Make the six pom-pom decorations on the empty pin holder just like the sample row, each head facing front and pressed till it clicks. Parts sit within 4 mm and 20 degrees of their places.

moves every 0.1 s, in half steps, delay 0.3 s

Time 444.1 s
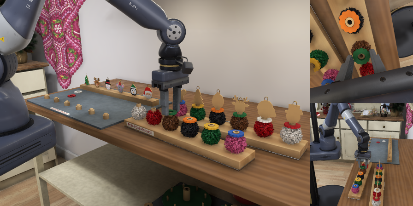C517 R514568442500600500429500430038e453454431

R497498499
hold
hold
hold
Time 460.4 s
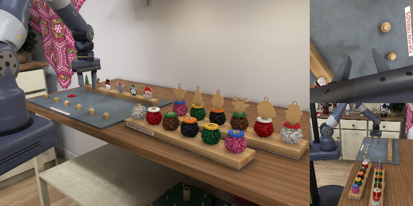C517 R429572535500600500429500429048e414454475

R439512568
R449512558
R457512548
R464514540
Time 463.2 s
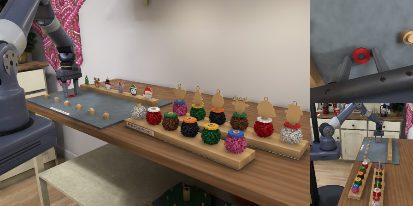C517 R402586565500600500442500418048e400476498

hold
R501498497500500500485
hold
hold
hold
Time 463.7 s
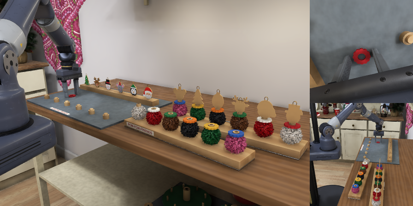C517 R402585565500600500442500418048e401476498

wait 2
R502480496
R505464492
R518456479
R533460462
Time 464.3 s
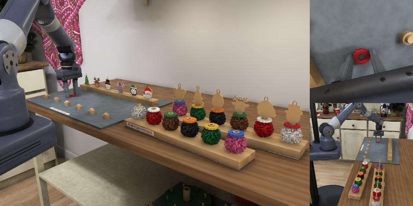C517 R402585565500600500442500418038e400476498

R549468443501502502500
R561478428500504500500
R567482419500506500500
R569484418
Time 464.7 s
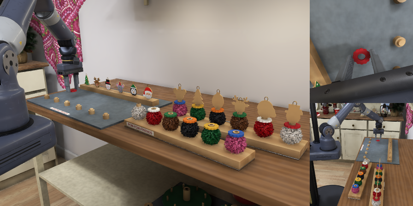C517 R405578562500600500442500418038e402469493

R570486420500504500500
R568486421497504499500
R568486421497504499500
R570486420500504500500
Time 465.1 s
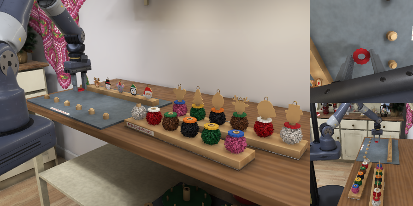C517 R420574544500600501439500420038e409459482

R568486421500504500500
R568486421500504500500
R568486421499504498500
R567486419499504498500
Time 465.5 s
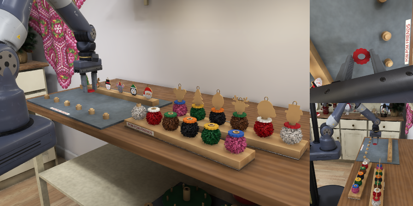C517 R433571530499600500437500422038e416452472

R568486421500504500500
R569486423500504500500
R570488420499504498500
R568488421499504498500
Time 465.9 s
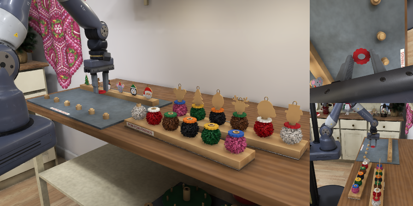C517 R450568510500600500435500424038e422447461

R567488422500504500500
R568486424500504500500
R563490427499504498500
R556494436499504498500
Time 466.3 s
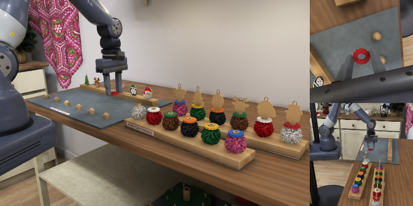C517 R464566496500600500433500426038e427445452

R550500444
R544506450500502500500
R534510460500502500500
R526510467
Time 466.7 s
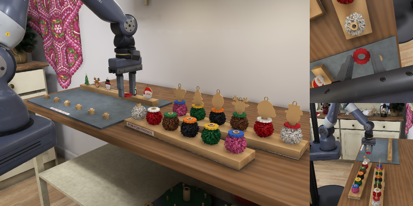C517 R479564478500600501430500428038e432444444

R520508475499502498500
R514506484
hold
R501500497
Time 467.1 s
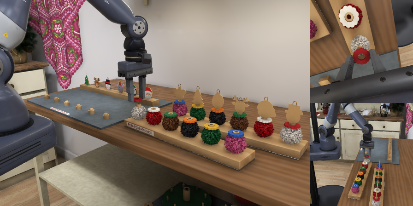C517 R488565469500600501429500429038e437446441

hold
hold
hold
hold
R498500501
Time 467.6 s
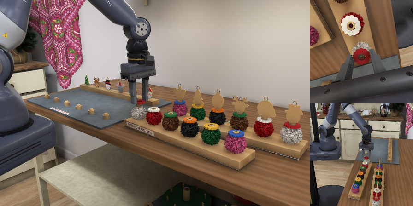C517 R489566467500600500429500430038e438446441

hold
R498500501
R498500501
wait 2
R498502504
R496504505
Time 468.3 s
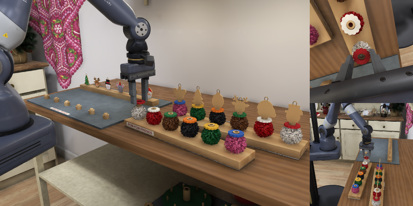C517 R489567467500600500429500430038e438446441

R498508504
R498510501
R500510500
R500510500
hold
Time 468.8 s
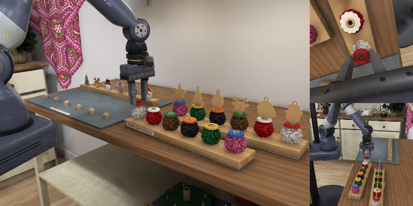C517 R489568468500600500429500430038e439447442

hold
hold
R499500498500500500511
hold
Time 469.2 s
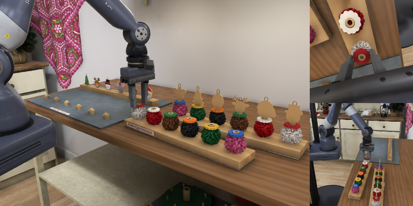C517 R489570468500600500429500430038e440448443

hold
hold
hold
hold
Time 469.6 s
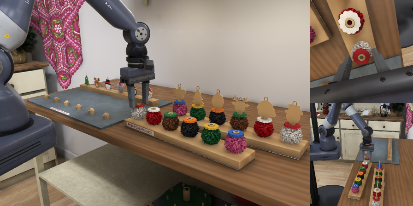C517 R489570468500600500429500430049e440448443

R498480501
R498462508
R490460530
R484468553
R477480579498498501500
R474490597
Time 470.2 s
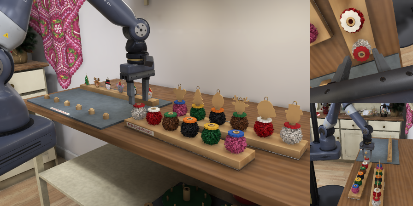C517 R489567468500600500429500430049e437446442

R469496605501498502500
R469496605
R471498604502498499500
R471498604
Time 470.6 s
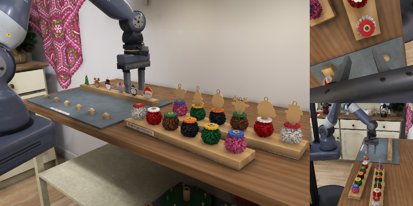C517 R485561482500600499430500429049e434446448

R469498605500498500500
R470496602501498502500
R471496604
R472498601502498499500
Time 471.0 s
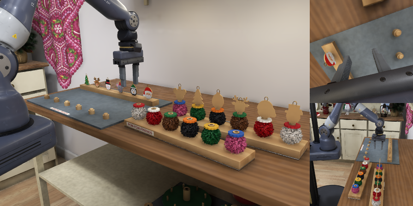C517 R477560508500600500430500428049e433450459

R471500596
R473500588500498500500
R478504578501498502500
R481508567
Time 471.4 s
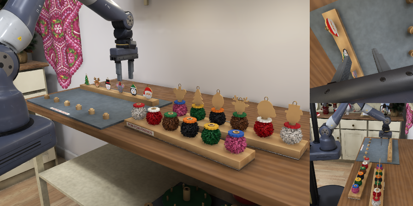C517 R471560531500600500431500427049e431457471

R484510553
R487512544
R490510530
R494508520
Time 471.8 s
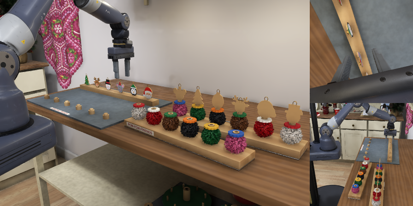C517 R465561549499600500432499426049e430466482

hold
hold
R501498497500498500500
hold
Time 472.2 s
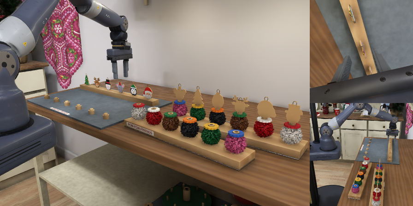C517 R463563556499600500432500427049e430471487

hold
R499498498
hold
hold
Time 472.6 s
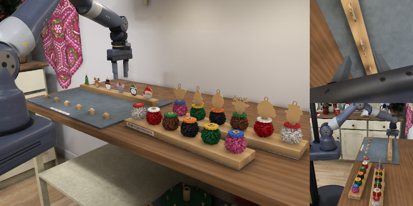C517 R463563557499600500433500426049e430471487

R500498496
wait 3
R497510495502500499471
R494524490
R495538492500500500500
R498546497
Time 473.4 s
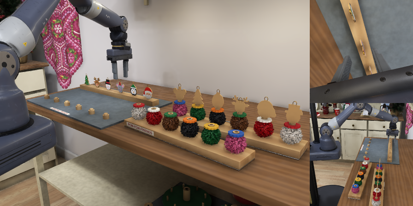C517 R463563556499600500433499426049e430471487

R499548498
R499540498
R500530496
R501520497
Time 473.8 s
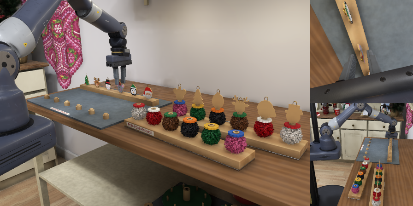C517 R462571555500600500433500426022e430473488

R501508497
hold
hold
R500498500
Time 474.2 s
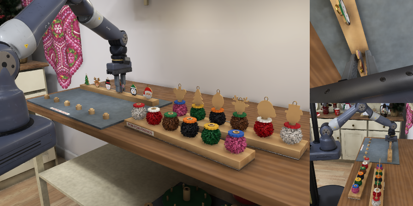C517 R462579555500600500433500426020e431476490

R500500500500500500480
hold
hold
hold
hold
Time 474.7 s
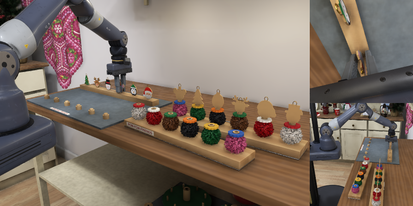C517 R462579555500600500433500426017e432477490

hold
R501478497
R501456497
R505434490
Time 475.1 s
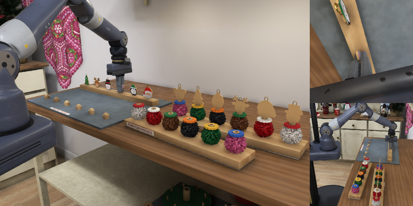C517 R462579555500600500433500426002e432477490

R510420479
R521420463
R531428445500502500500
R543448425
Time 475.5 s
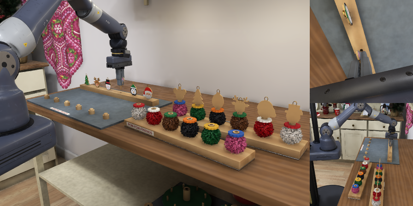C517 R463571555500600500433500426002e431472488

R550464414
R554476406
R554482406
R554482406500502500500
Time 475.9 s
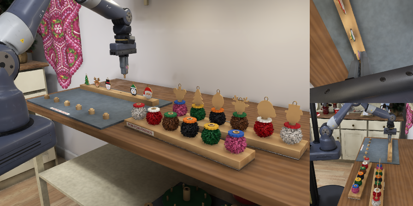C517 R471555541500600500432500427002e431462477

R552482407
R552484407
R554484406
R554482406
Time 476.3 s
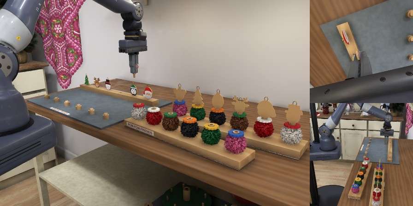C517 R481552524500600501432500427002e434455465

R554482406
R554482406500502500500
R552484407
R554486406
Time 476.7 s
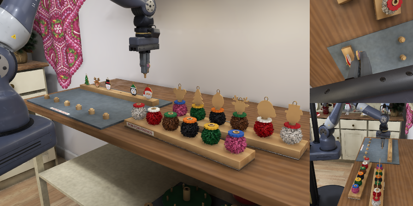C517 R495548501500600501432500427002e437451455

R552488407
R552492407499502498500
R552496407
R554500406
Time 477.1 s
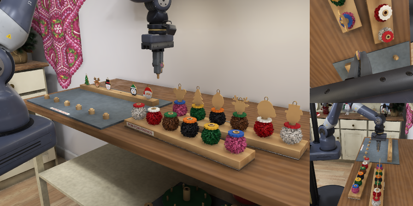C517 R507545481499600501431500428002e441449445

R556502405
R552508407
R552514407500502500500
R554522409
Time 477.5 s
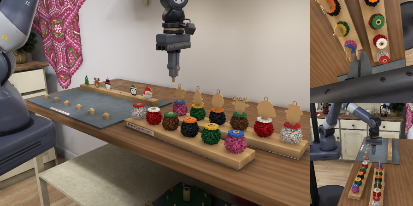C517 R519544460500600501430500428002e446450437

R552526410
R550528411
R550528411
R547526418499502498500
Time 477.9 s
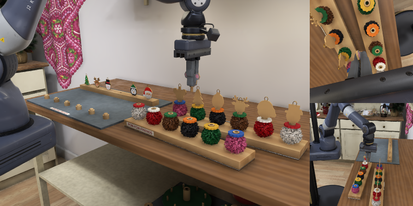C517 R531548441499600501430500429002e454455430

R543524423
R536522434
R532520442
R527518452
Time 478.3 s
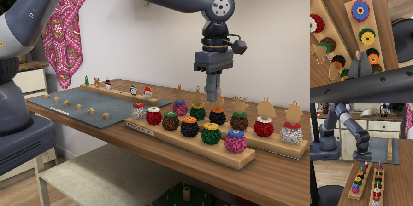C517 R542554422499600500429500429002e463463422

R521516463
R513512475
R506510484
R503506493
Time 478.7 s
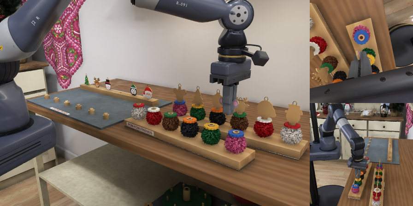C517 R548558411500600500429500429002e470470416

R501500497
hold
hold
hold
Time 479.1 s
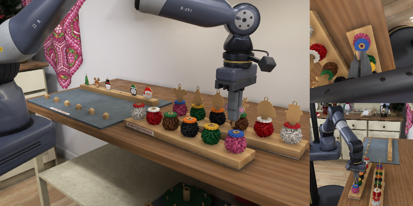C517 R551561407500600500429500429002e472474414

hold
R498498504
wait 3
R501500494
R504502488
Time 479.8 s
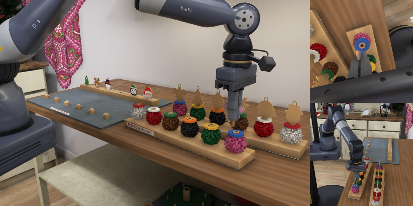C517 R551561407500600500429500429002e472473414

R504506483
R503508486
R502510492
R499512498
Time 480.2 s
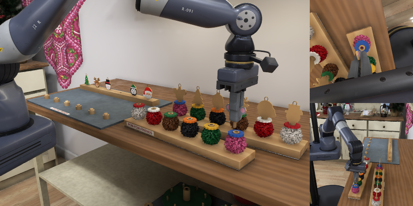C517 R551561406500600500429500429002e473474413

R498514501
R498516501
R498516501
R497514499
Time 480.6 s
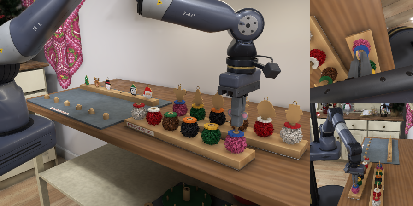C517 R552564404500600500429500429002e474476412

R497512499
R497516499
R498520501
R498526501
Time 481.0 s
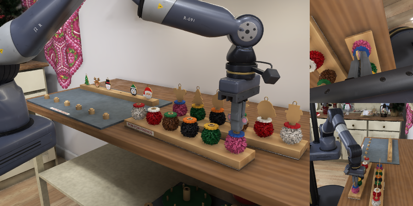C517 R552567404500600500429500429002e474477412

R498528501
R497530499
hold
hold
